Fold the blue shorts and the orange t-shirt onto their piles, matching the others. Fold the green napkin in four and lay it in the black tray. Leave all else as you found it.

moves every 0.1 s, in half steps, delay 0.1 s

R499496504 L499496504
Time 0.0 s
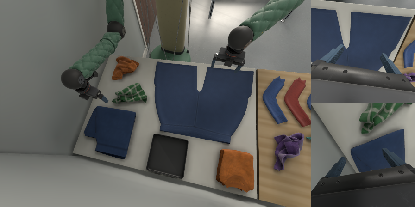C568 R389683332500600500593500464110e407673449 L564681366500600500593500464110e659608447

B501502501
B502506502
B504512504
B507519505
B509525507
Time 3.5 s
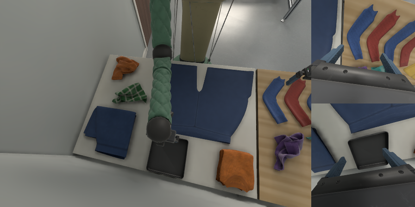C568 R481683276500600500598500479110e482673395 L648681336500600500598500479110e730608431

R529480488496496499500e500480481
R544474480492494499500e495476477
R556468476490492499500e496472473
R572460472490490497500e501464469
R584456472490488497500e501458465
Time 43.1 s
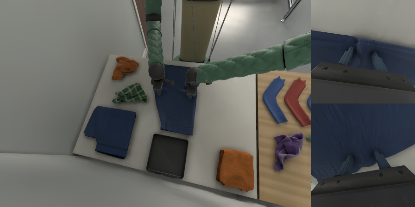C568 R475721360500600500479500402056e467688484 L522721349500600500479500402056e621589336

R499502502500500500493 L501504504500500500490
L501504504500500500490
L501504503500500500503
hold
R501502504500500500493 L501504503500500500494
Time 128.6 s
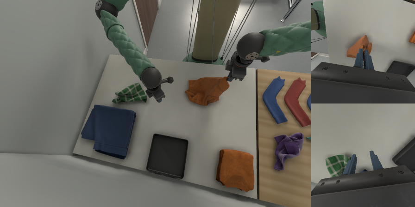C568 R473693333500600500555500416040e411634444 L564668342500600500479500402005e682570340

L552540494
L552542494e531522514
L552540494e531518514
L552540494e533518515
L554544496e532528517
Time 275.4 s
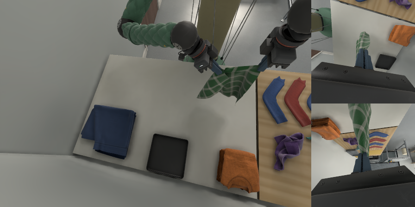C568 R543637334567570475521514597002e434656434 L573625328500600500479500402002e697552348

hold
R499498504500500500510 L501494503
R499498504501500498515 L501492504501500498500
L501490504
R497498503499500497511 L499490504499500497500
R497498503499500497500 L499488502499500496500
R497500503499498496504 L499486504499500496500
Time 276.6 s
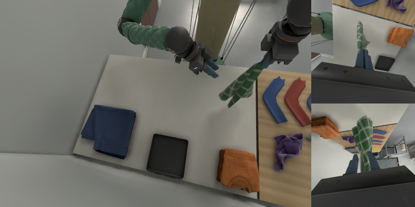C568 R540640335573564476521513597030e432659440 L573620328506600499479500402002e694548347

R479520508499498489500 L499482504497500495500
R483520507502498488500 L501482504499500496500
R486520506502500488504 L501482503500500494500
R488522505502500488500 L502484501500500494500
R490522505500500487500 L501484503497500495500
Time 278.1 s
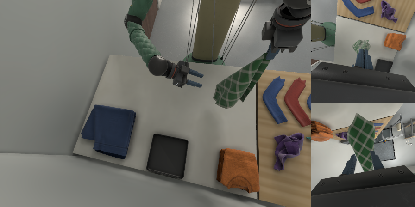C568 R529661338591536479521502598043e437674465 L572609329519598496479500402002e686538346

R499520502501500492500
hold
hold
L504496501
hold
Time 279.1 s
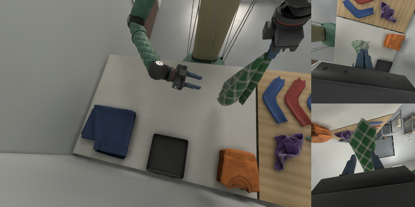C568 R529666338593531480521500598043e440677467 L573609329520598496479500402002e686538346

hold
hold
hold
hold
hold
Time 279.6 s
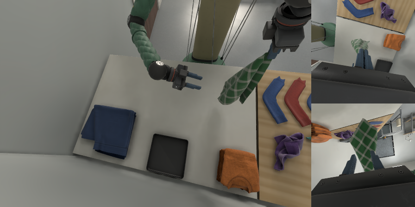C568 R529666338593531480521500598043e440677467 L573609329520598496479500402002e686538346

hold
hold
hold
hold
hold
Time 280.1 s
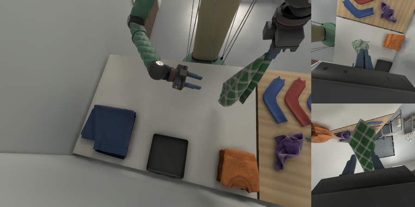C568 R529666338593531480521500598043e440677467 L573609329520598496479500402002e686538346

hold
hold
hold
hold
hold
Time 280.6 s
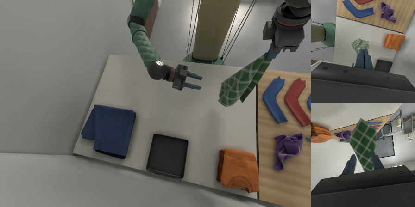C568 R529666338593531480521500598043e440677467 L573609329520598496479500402002e686538346

hold
hold
hold
hold
hold
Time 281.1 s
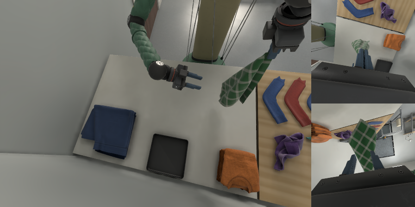C568 R529666338593531480521500598043e440677467 L573609329520598496479500402002e686538346

hold
hold
hold
hold
hold
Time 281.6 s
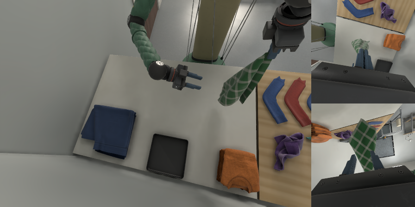C568 R529666338593531480521500598043e440677467 L573609329520598496479500402002e686538346

hold
hold
hold
R501498504 L501496503500498500500
R500498506500502500500 L499496502500494500500
R499496508500504500500 L497496501498490499500
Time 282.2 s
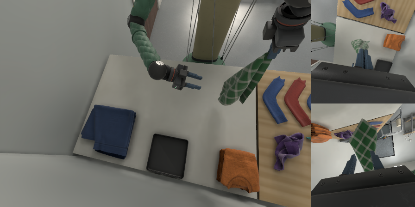C568 R529666339593531480521500598043e440677467 L573609328520598496480500402002e686538346

R499496508500504500500 L496498501499486497500
R499498510500506500500 L496498501501484498500
R498498512500506500500 L494498500500482500500
R500498515498508499500 L494496498500478500500
R500496515498508499500 L492496498501474498500
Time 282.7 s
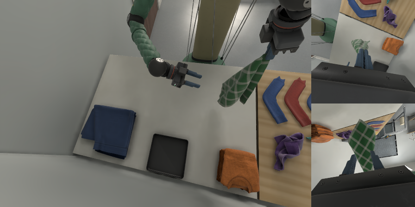C568 R528666341592531475526500596043e439677471 L571609328521598499494500400002e684538345

R499498516500508500500 L490496497501470498500e471498491
R498498518500510500500 L490496497499468497500
R498498518500512500500 L489496496499468497500
R500496519500512500500 L489496496501466498500
R500498519500512500500 L489498496501466498500
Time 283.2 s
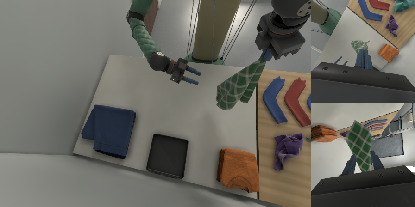C568 R527666345589530466535500594043e438677479 L568608327523597505522500402002e679537344

R500498519500514500500 L489498496501466498500
R500498521500516500500 L489496496501466498500
R500496521498516499500 L489496496501466498500e479500493
R500498519498516499500 L489496496501464498500e479500493
R500498519500516500500 L490496497501464498500e479502493
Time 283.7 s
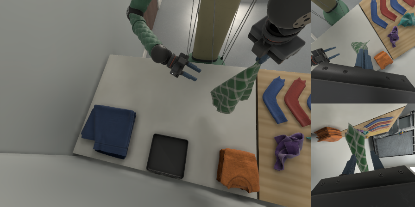C568 R527666350584530454548501588043e437678489 L564608325522597513551500414002e675537343

R503498518500514500500 L491498495501466498500
R501498515500516500500 L489498494502466501500
R502496513500516500500 L489496496502464501500
R500498513500516500500 L489496496503464499500
R501498511500516500500 L489496496501466498500
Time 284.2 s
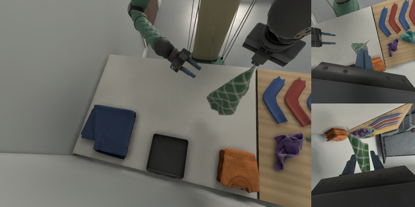C568 R527666353577530443560500580043e438679498 L560608323518596521576500435002e673537342

R501498509500516500500 L489496496503466499500e485502495
R502496507498516499500 L489496496503464499500
R501498504498516499500 L489496496502464501500
R499498502500516500500 L489498494502464501500
R502498501500516500500 L491498495502466501500
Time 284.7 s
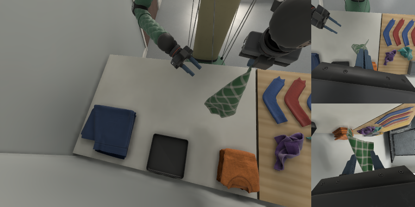C568 R526666355568529432571500571043e444682505 L556608322511595528593500463002e671536341

R503498499500516500500 L489498496503466499500e489502496
R503498499500516500500 L489496496503464499500
R501498498500516500500 L489494496502464501500
R503498499500516500500 L489496496502466501500
R504498499499516502500 L489496496502466501500
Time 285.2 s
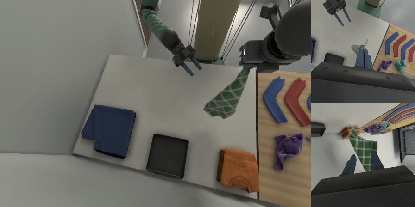C568 R526667354557529423580500560043e455688510 L553608320502595532600500494002e671536342

R505496497499516502497 L489498496502464501500
R506498495500516500500 L490498497502464501500e496500499
R506498495500516500497 L490496497502466501500
R507498498500516500500 L487494496502466501500
R508496496500516500500 L487496496502466501500
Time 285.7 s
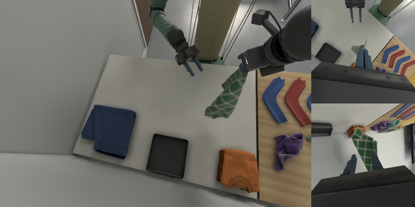C568 R527667353547529417587500549040e471696513 L550608319492594533597500523002e672535342

R508498496500516500500 L487498496501464503500
R508498494500516500500 L489498496501464503500
R508498494500516500500 L489496496501466503500e497496501
R509498492500516500500 L487496496502466501500
R508498494500516500500 L484496497502464501500
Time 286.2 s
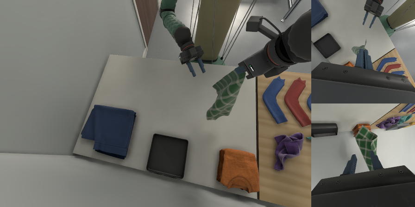C568 R529667351533530410594500535040e491701514 L546607317480593530583500555002e674534343

R508498494500516500500 L484496497501464503500
R508498494500514500500 L486496498501464503500
R508498494499512502500 L488496498501466503500
R506498494499512502500 L486496498501466503500e494490500
R506498494500512500500 L486496498499468502500
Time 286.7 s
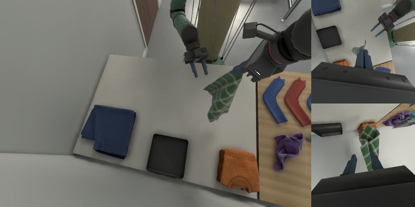C568 R531667349521530407597501522040e510704514 L542607316470592524561500579002e676532344

R504498493498510499500 L486496498500472500500
R504498495498508499500 L488498498500474500500
R504498495500508500500 L488496498501476503500
R503498497500508500500 L490496499499478502500
R505498497500506500500 L492498499500482500500
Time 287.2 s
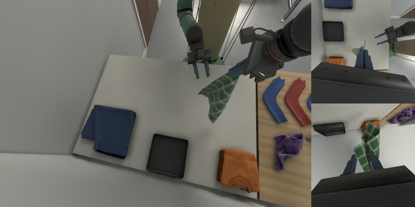C568 R533667347514529405599501515040e523704513 L540607314464592517542500591002e676528345

R503498499500504500500 L491496501500486500500
R501498498500504500500 L493496502500490500500
L493496502500492500500
R499496502500502500500
hold
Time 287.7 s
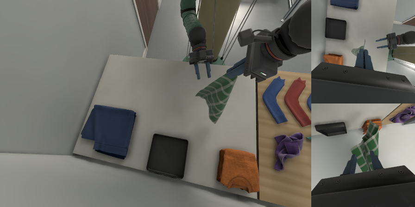C568 R534667345510529405599501511040e530704512 L538607314462592512530500595002e675526346

hold
R499498502
hold
hold
R497498503 L497498503
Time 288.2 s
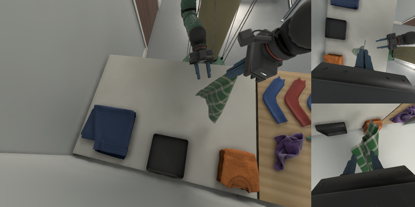C568 R534667345509529405599501510040e530704512 L538607314462592512530500595002e675525346

R495498503 L494498505
hold
R497498503
hold
hold
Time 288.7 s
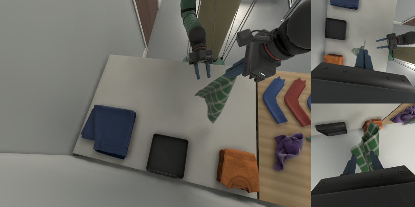C568 R533667345510529405599501510040e530704512 L538607314462592512530500595002e675526346

hold
hold
hold
hold
hold
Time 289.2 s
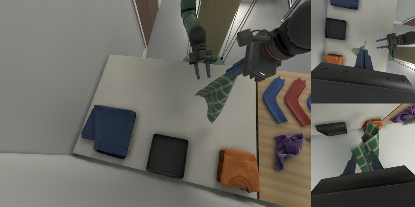C568 R533667345510529405599501510040e530704512 L538607314462592512530500595002e675526346

hold
hold
hold
hold
hold
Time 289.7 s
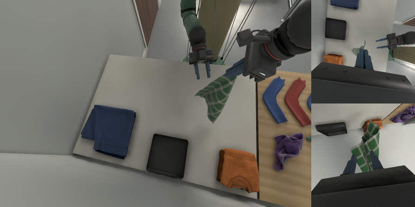C568 R533667345509529405599501510040e530704512 L538607314462592512530500595002e675526346

hold
hold
hold
hold
hold
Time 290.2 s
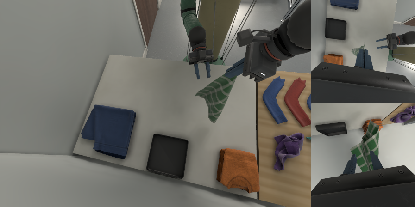C568 R533667345509529405599501510040e530704512 L538607314462592512530500595002e675526346

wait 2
R495498503500498500500
R491498503498494499500
R485498501498490499500
R479498502500488500500
R475496500500484500500
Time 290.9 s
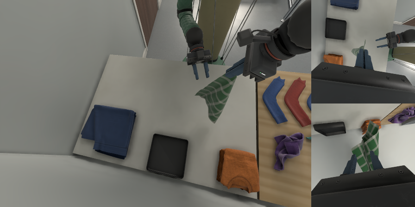C568 R531667345514529405599501515040e523705512 L538607314462592512530500595002e675526346

R473496500501482498497e394498477
R471498499501478498500e380492476 Le492502498
R470498497498476499500e364482473
R468498496498474499500e350472471
R470498495500474500500e353462468
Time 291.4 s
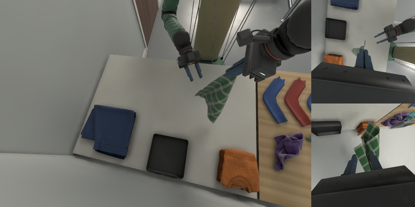C568 R524667344532529410594500533037e493703509 L538607314462592512530500595002e675525346

R473496493498472499500e356454465
R475498492498472499500e365450461
R478498491500474500497e373446457
R482496490500474500500e387442453
R488496490498474499500e400442451
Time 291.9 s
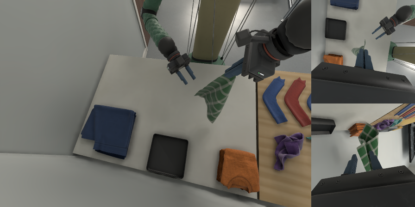C568 R517667342553528420584500555036e457691503 L537607314462592512530500595002e675525346

R490498486498474499500e413446449
R494498486500472500500e433454445
R497498484500472500500e454464441
R498498480500474500500
R499498477500474500497
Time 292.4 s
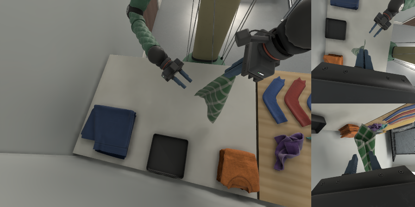C568 R514667338569527433569500572034e436678492 L537607314462592512530500595002e675524346

R496496473498474499500
R497498476498474499500
R498500479500474500500
R500500481500474500500
R503502484500478500500
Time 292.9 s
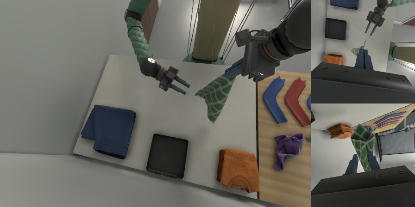C568 R513668331584526453548500588031e435675478 L537607314462592512530500595002e675524346

R509502486500482500497
R525504487500490500500
R540506486
R546508487
R541506490500500500500
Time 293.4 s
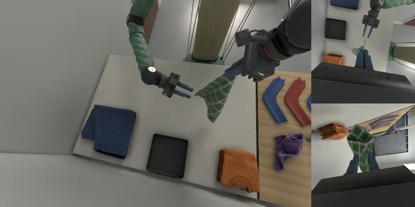C568 R518670326589526463538500592028e438676469 L537607314462592512530500595002e675524347

R536506493
R525504495
R511500497
R504498501
hold
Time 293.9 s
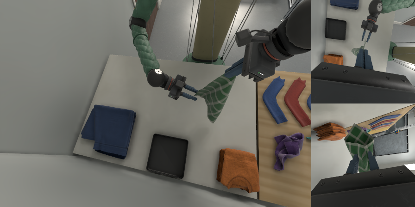C568 R524671324589526463538500592028e442678465 L537607314462592512530500595002e675524346

R501496503500498500472
hold
hold
hold
hold
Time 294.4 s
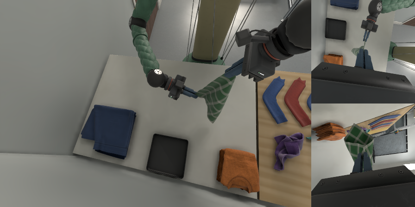C568 R524671324590526464537500593005e442678465 L537607314462592512530500595002e675524346

R503498503
hold
hold
hold
hold
hold
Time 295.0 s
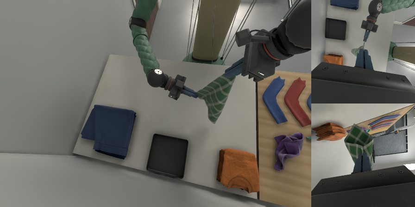C568 R524671324590526464537500593002e442678465 L537607314462592512530500595002e675524346

R504496501
hold
R504496501
hold
hold
hold
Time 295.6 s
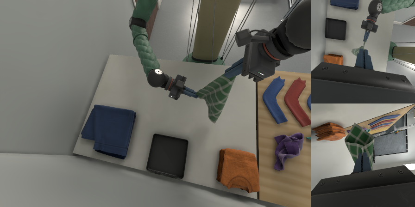C568 R525671324590526464537500593002e443678465 L537607314462592512530500595002e675524346

hold
hold
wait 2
R501496503499500502500 L505496504499500502500
R499494504499500504500 L510496507
R496492505498500508500 L515496511497500501500
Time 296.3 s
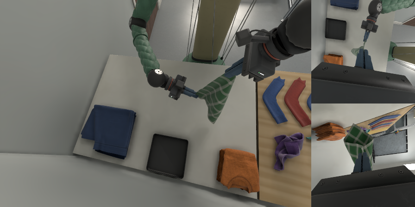C568 R525671324590526464537500593002e442678465 L537607314462591512530500595002e675524347

R496490507498498508500 L519496512495502503500
R493490508499496510500 L521496513495504503500
R491488510498496512500 L525498514495504503500
R488484511498496514500 L527498519494504505500
R488484511497496516500 L531500520494504505500
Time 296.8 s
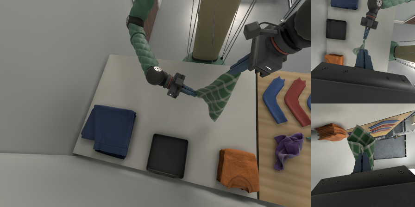C568 R522669326588533465535505593002e438675464 L542607317460591510532504595002e681524348

R486480512496496520500 L536502524494504505500
R488478513494496519500 L538502527492506506500
R485476514496494520500 L540504527492506506500e538512512
R487478515496494520500 L538506527492506506500e536514512
R486476512495494522500 L538510527492506506500e536518512
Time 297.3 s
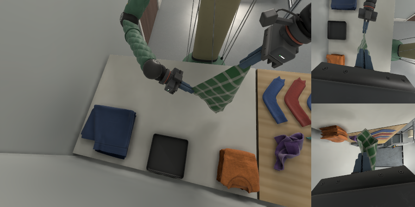C568 R519665329583545467530513594002e430667463 L551608322456590506536512592002e693525353

R488476513495494522500 L538512527492506506500e536518513
R489476513495494522500 L536514526492506506500
R489476513495494522500 L535516528492506506500
R489476513495494522500 L535520530492506506500
R489476513495496522500 L533520529490506505500
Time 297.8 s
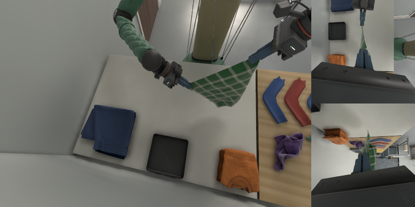C568 R515659332574559469522522595002e423659460 L560612329451587502540521589002e704528358

R493476515495494522500 L531522529490506505500
R494476513495494522500 L531524529492506506500
R494478513495494522500 L529528528492506506500
R496480513495494522500 L529532528492506506500e522522509
R496478513496494520500 L527534527492506506500e520520509
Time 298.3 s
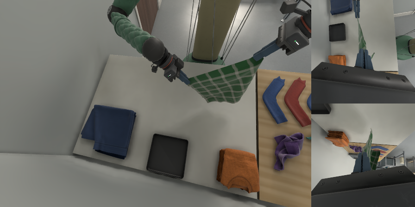C568 R513654335563572470512530595002e418652456 L568619336447585498544530585002e715534363

R498478514496496520500 L524532529491506503500e521526507
R498480514495496522500 L523536528491506503500e520532504
R500480515495494522500 L521536528492506506500
R502482513497494522500 L521536528492506506500e525550506
R502482513496494520500 L519538527492506506500e527564507
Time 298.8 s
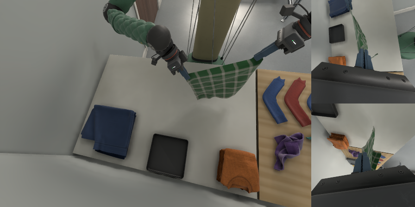C568 R512649338550581469502535594002e415645451 L574629342442581495547538579002e722540367

R503482511496496518500 L517536524492506504500e523554505
R503484511496496518500 L514534523492504504500e511538504
R503484511497496516500 L510528520493504502500
R503488511498496514500 L508526519495504503500
R501488509496498511500 L508518515495504503500
